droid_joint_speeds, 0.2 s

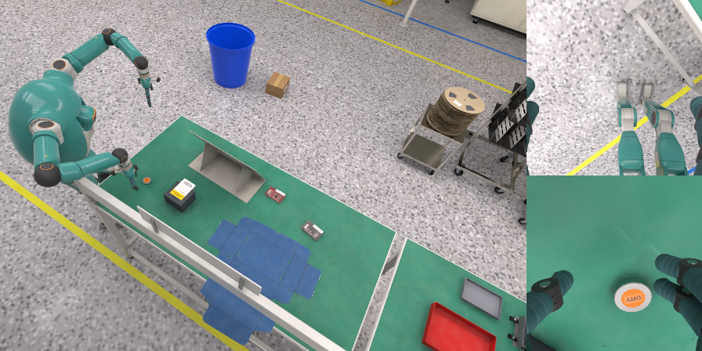R joints 97 102 -95 124 -86 64 121, 379 -370 55, 7 4 -100, -18 98 3, 69, tips 0 -44 146, 12 42 147, -12 42 147. L joints 107 68 -80 105 -77 87 -30, 470 190 150, 0 0 -100, 0 -100 0, 126, tips 0 75 145, 12 -74 147, -12 -74 147. Torso joints 455. Base. Camera 717 -1384 1464, 20 55 -81, 97 -20 10

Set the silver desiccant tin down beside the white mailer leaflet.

[0.13, -0.09, 0.14, -0.12, 0.17, 0.22, -0.01, 0.44, 0.000, 0.000, 0.000, 0.000, 0.000, 0.000, 0.000, 0.000, 0.000, 0.00, -0.01, 0.00, -0.01, 0.00, 0.00, -0.01, 0.00, 0.000, 0.000, 0.000, 0.000, 0.000, 0.000, 0.000, 0.000, 0.000, 0.000, 0.000, 0.000, 0.00]
